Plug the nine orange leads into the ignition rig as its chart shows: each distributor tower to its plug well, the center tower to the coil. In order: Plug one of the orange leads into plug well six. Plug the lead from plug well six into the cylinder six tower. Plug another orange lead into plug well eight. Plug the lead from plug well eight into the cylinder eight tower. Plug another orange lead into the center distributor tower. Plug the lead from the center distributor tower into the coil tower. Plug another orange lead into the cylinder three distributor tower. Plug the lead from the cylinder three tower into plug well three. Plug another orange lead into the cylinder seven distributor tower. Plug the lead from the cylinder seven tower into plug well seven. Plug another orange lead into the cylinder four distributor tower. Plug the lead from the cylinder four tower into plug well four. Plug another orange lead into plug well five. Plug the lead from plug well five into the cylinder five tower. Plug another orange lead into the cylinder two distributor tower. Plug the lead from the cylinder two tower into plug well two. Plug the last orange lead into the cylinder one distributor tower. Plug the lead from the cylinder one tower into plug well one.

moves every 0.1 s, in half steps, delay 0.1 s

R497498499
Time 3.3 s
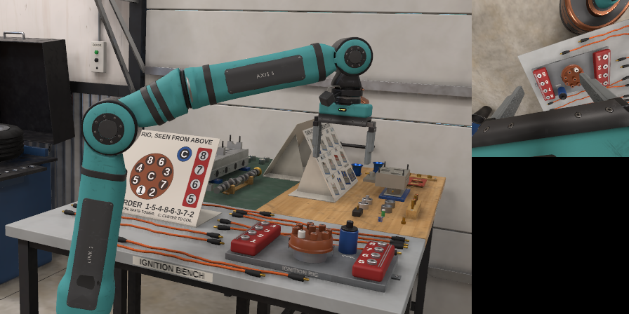C511 R561559559500600500412500547110

E494510
E479534
E459568
E440600
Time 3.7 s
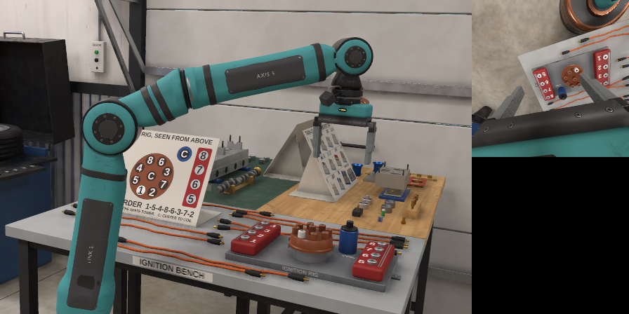C511 R561559559500600500412500547110

E428620
E428621
E438603
E458570
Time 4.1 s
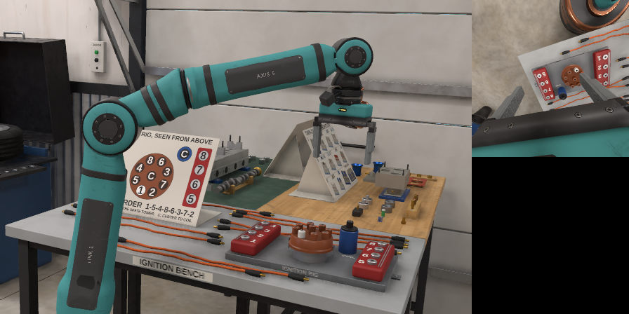C511 R561559559500600500412500547110

hold
hold
hold
hold
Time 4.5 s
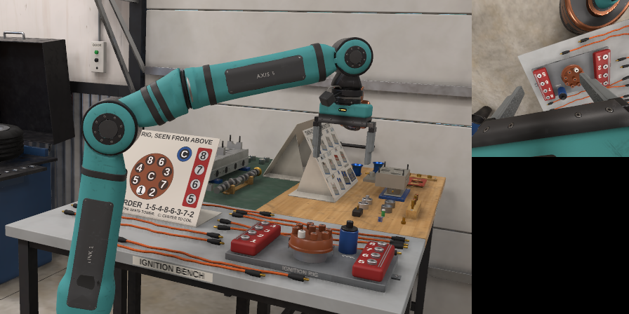C511 R561559559500600500412500547110

hold
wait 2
B497494500
B492482500
B485467500
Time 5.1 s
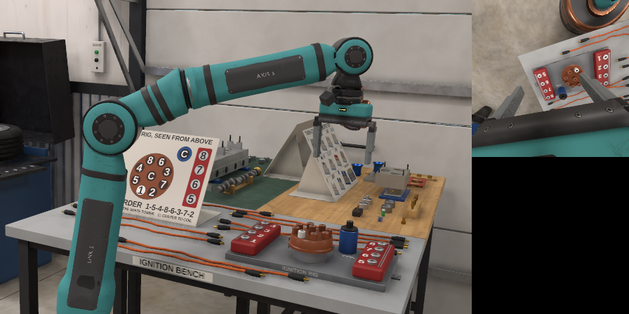C511 R562559558500600500412500547110

B480455501
B477448501
B476447501
B478452500
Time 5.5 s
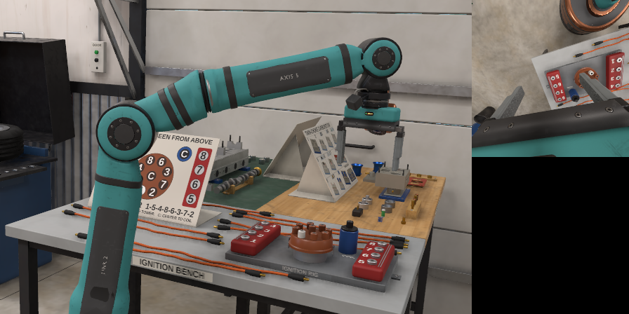C511 R576559540500600500412500547110

B483462500
B489475500
hold
hold
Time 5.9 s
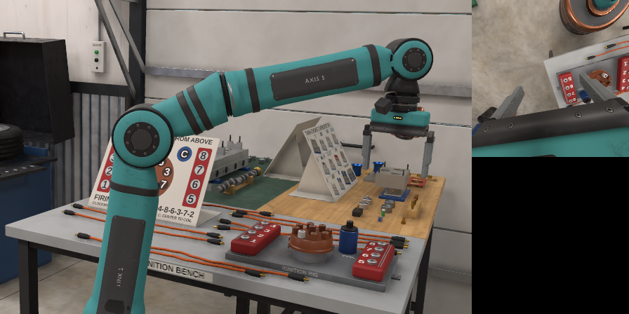C511 R584559531500600500412500547110

R496496500
hold
hold
hold
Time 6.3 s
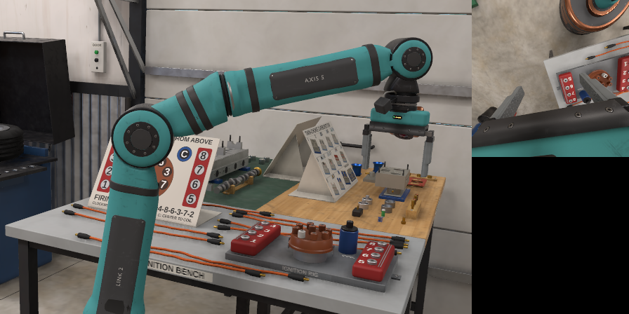C511 R583559531500600500412500547110

hold
R498502510498494501460
R499510523496486502460
R503524548494474505460
R504536570488462508460
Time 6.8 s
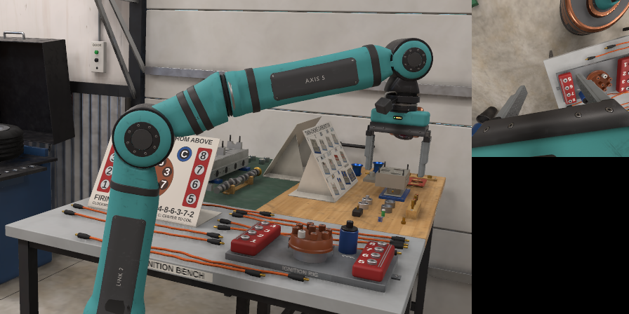C511 R584560533499600499410500543075

R508548595484448509460
R510558612480438510500
R513564624478432509500
R513566628477428507500
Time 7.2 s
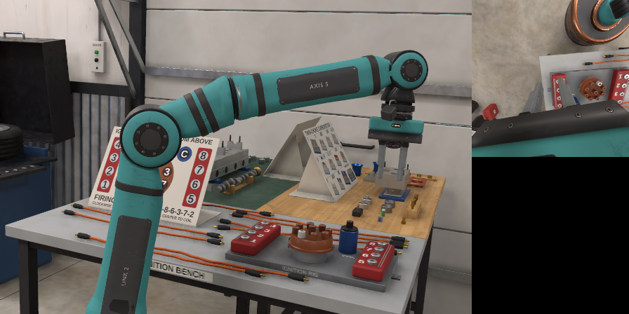C511 R585567547496599490402498518030

R516566629476426505500
R518566629476426501500
R519568629476426501500
R520568631478426497500
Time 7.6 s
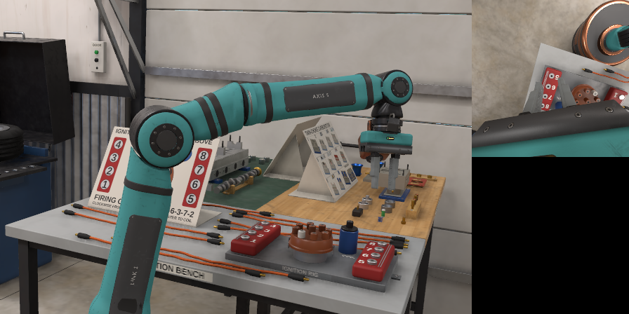C511 R588578567500597476402495480030

R520566631479426495500
R523568631479424493500
R524570631478424490500
R527572630479424488500
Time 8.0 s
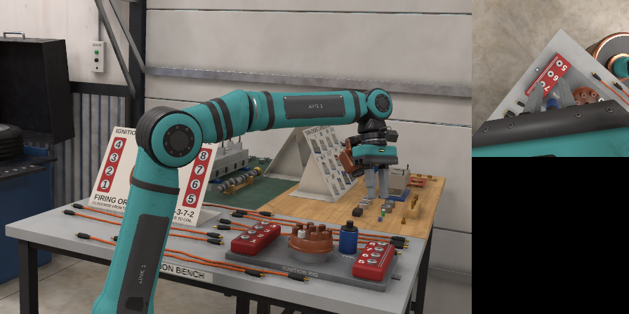C511 R592589587513593467417492445030

R531574630481426486500
R533578630482428484500
R538584625484430482500
R541592617485432484500
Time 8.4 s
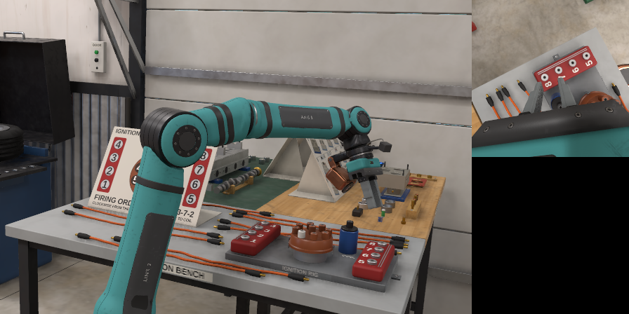C511 R597601606533588466444489418030

R544592600488440484500
R544590581491452487500
R536572554495466489500
R528554533498478494500
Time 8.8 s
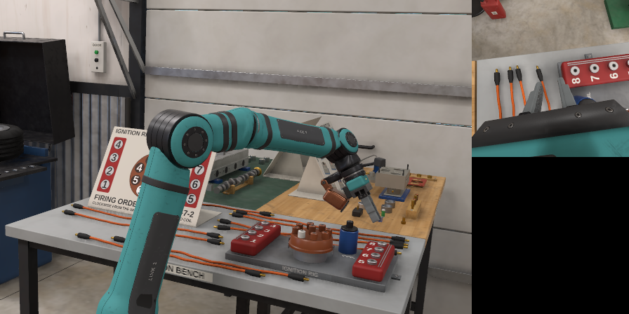C511 R604615622549582472470486406030

R517532514
hold
hold
R500498500
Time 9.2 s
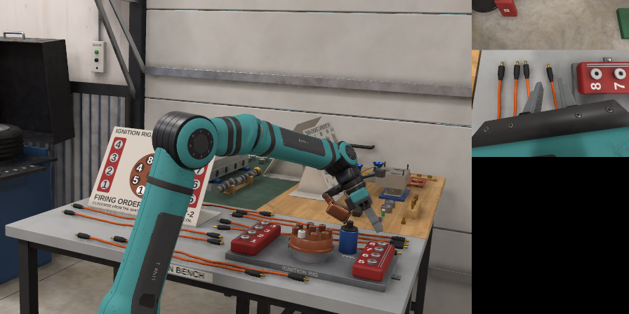C511 R607621625553581475476486404030

hold
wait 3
R495494497
hold
hold
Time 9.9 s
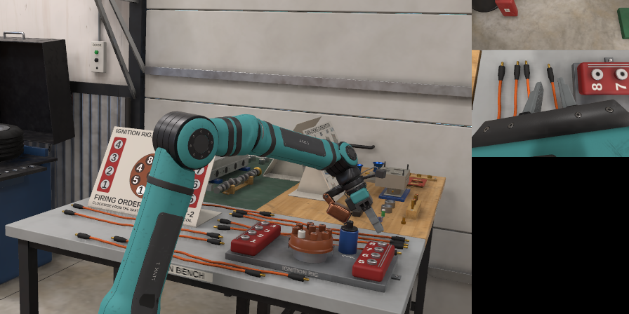C511 R607620625553581475477486404030

hold
hold
R503506497500500498494
R511520493
R525540486
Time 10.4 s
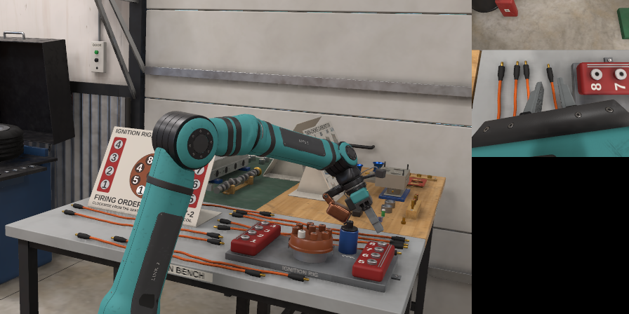C511 R607621624553581475476486404024

R535558481500498500500
R538564480
R537560483
R527542485
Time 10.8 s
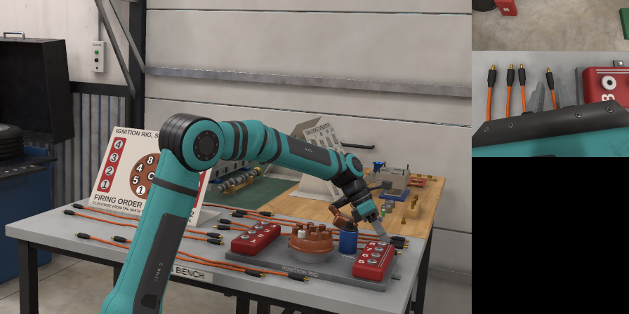C511 R613631622553581476477486404024

R518526490
hold
R501506498
hold
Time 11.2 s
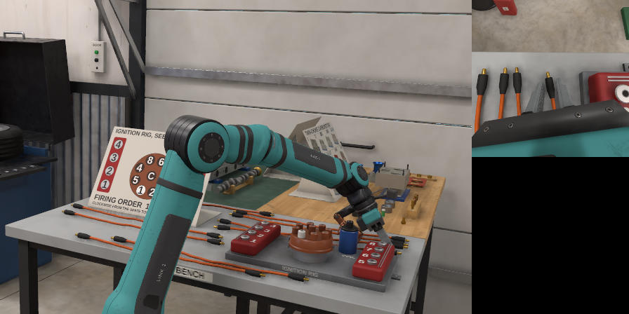C511 R616634621553581476477486404024

hold
R498498499500500500476
hold
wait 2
R498496500
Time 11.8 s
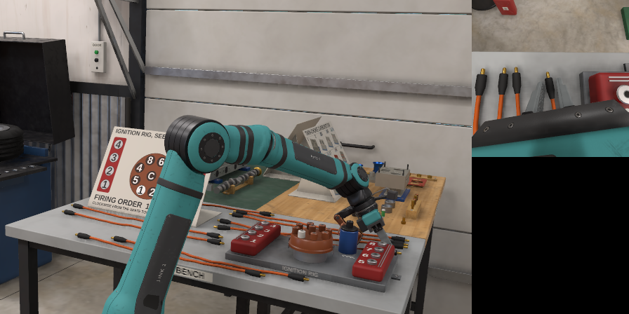C511 R616635621553581476477486404023

hold
hold
hold
R498484499502502501500
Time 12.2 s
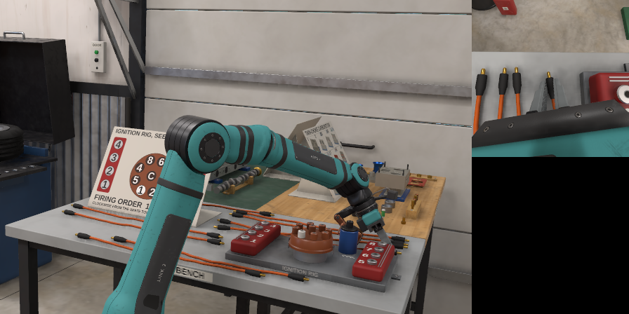C511 R616635621553581476477486404014

R498468499503506503500
R495444495507516513500
R492424492511526522500
R485410483517538535500
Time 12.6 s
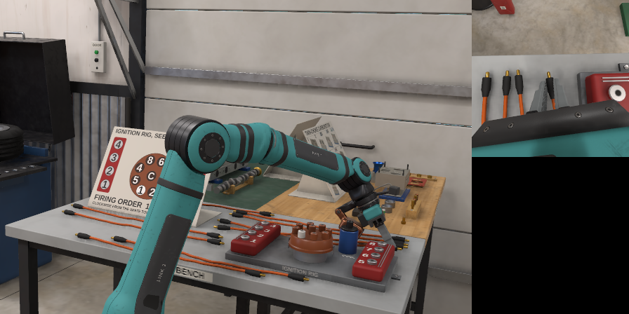C511 R615629620547584475472487405014

R479402471523546543500
R471402453532552550500
R465406439537556554500
R459414424542556555500
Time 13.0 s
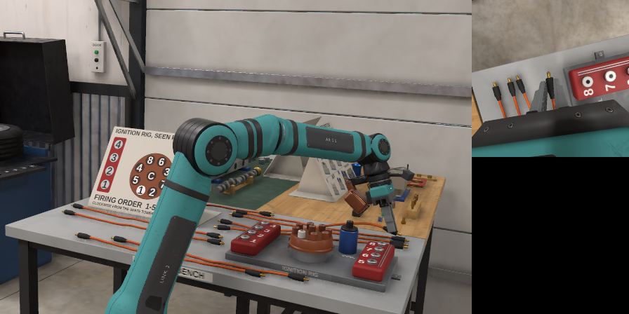C511 R612615615520596479451492413014

R456422417545554555500
R455430413550554554500
R457438412553554550500
R457450413556554547500
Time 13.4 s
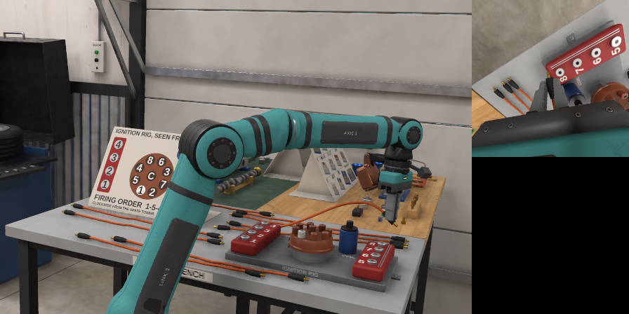C511 R606604602490599502430495429014

R457462416559554543500
R457478419562554539500
R457496421564552535500
R456516427566552530500
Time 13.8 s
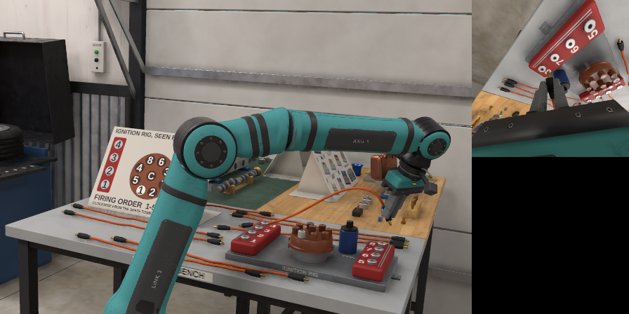C511 R600600590475589538414497450014

R457534431567550525500
R459546439562546520500
R463554450555538514500
R470550464542528508500
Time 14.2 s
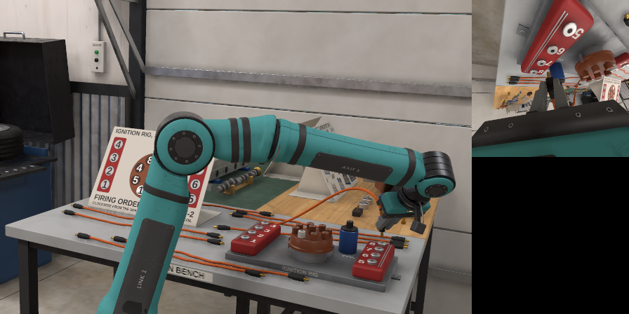C511 R594607580479568570404499472014

R478540477530520505500
R486524488
R493512494508506502500
hold
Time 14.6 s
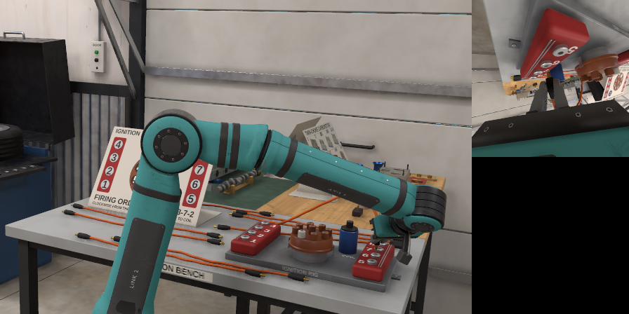C511 R591612578484558580402500480014

hold
hold
R496496499
hold
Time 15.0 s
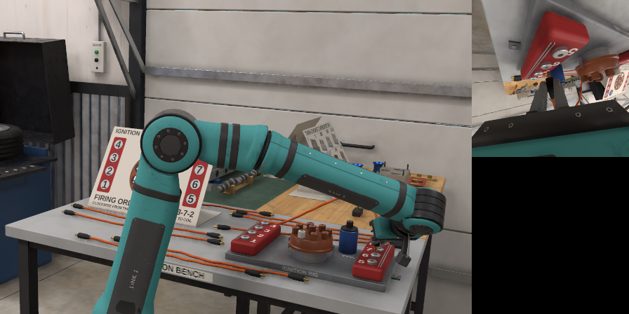C511 R591612578484557580402500480014

hold
hold
R496496499
hold
hold
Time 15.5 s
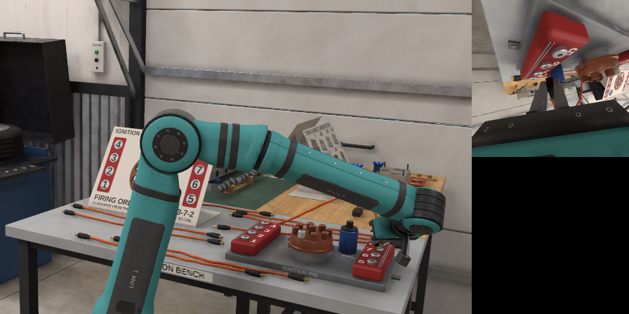C511 R591612578484557580402500480014

R496500499502500500500
R498502502
R498510502
R498516500502500500500
R498522500
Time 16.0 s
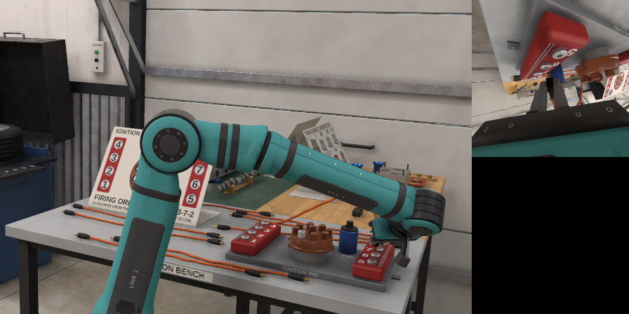C511 R591613578484557581402500480014

R498526500
R498526500
R496528499
R496530499
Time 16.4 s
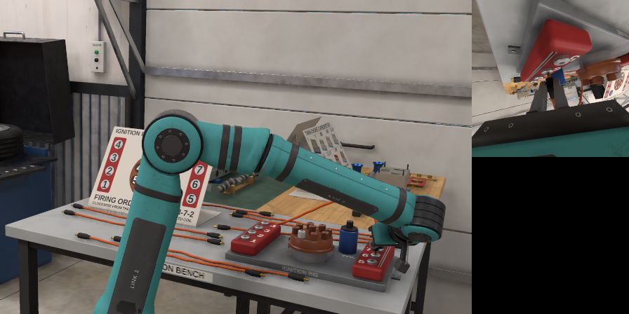C511 R591616578484555582402501481014

hold
hold
hold
R494502499498498502508
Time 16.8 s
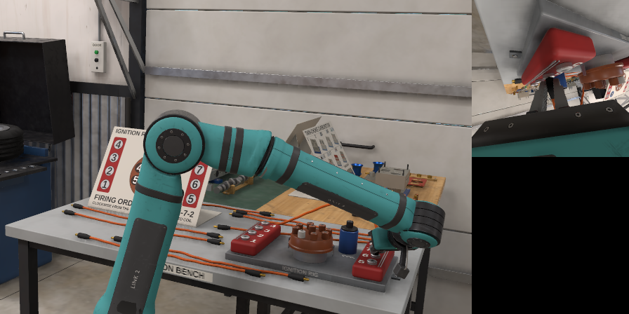C511 R592618578485555582402501481014

R494496499496498501510
R494494499496498501509
R496486499
R498482489498502500500
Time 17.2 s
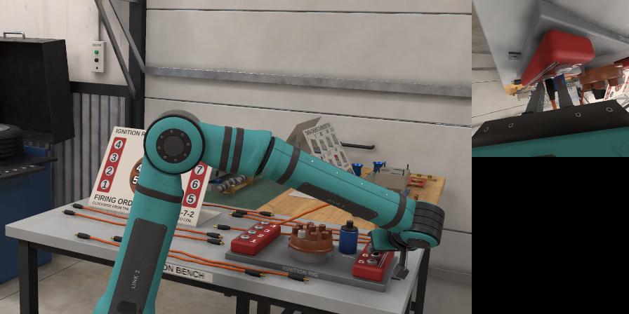C511 R591618578484556581402500480023

R500474480496504499500
R498452467491512496500
R497430461483522495500
R490406466473538493500
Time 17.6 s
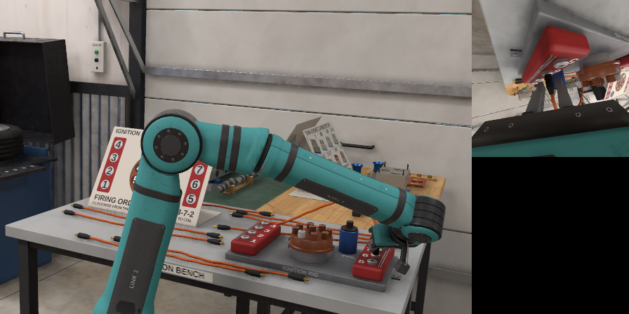C511 R591614575487558580401500483023

R483394477465550493507
R472394497456560494500
R463402517452566496500
R455418536452566500500
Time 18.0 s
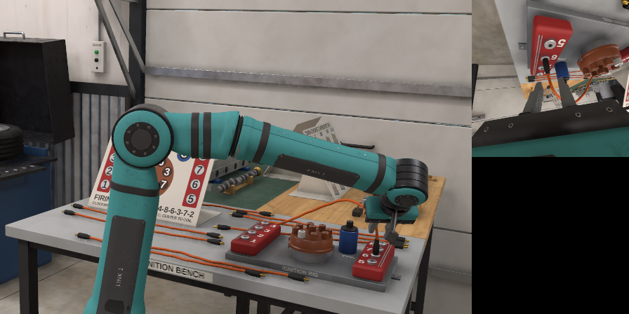C511 R589600572507573568400502508030

R450430551454566502500
R446446563458564505500
R442458570461564508500
R440470576465564510500
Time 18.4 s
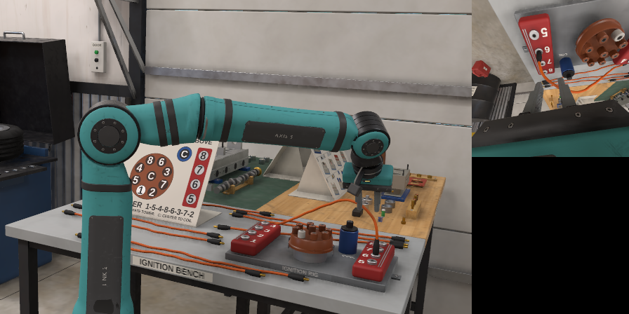C511 R582590580524587543409505540030

R440480581470564511500
R439494585472566512500
R437504591475570513500
R437512595479572515500
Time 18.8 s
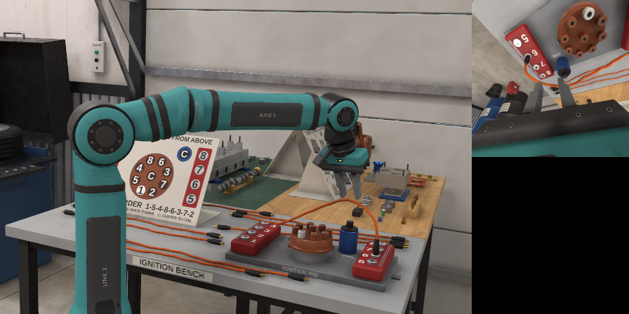C511 R573587592529594518427509567030

R433518599483574517500
R431524603486576517500
R428526606488578518500
R426528610489580519500
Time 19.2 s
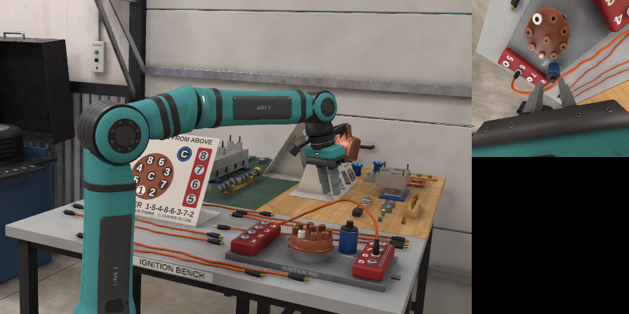C511 R563591607524597498457512589030

R424530613493582521500
R423532617496584522500
R420536617497584524500
R420536620500584524500
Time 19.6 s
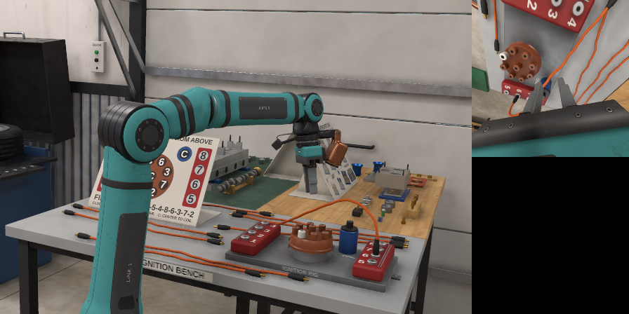C511 R552595625510599487497513599030

R419540622503584524500
R419542624505584524500
R421546622508584523500
R426548614509578520500
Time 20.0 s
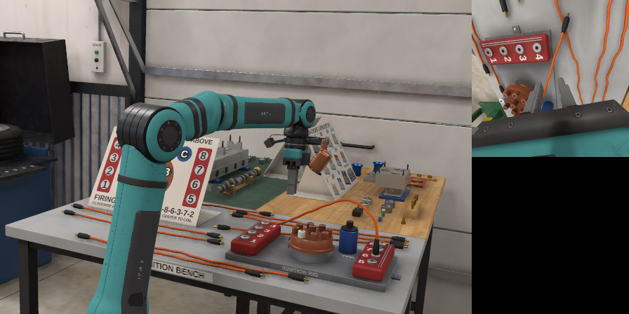C511 R540602643493599487538515591030

R435548600509568518500
R448542579508552514500
R462534556507536510500
R478522532505522506500
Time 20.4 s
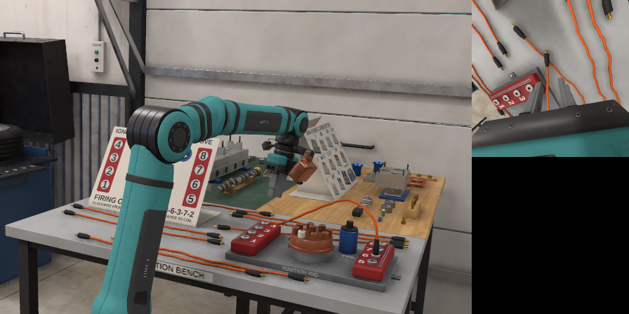C511 R531609658482598495566516573030

hold
hold
hold
hold
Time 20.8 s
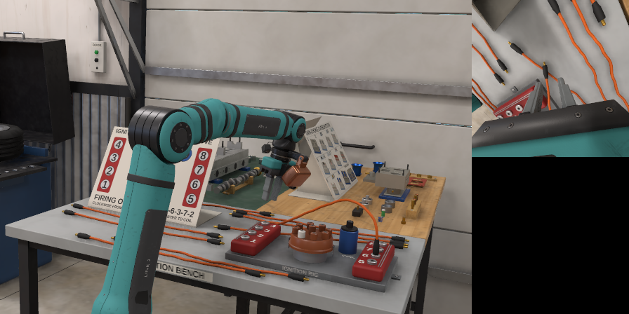C511 R529611661480598498571516569030

hold
hold
R500498497
hold
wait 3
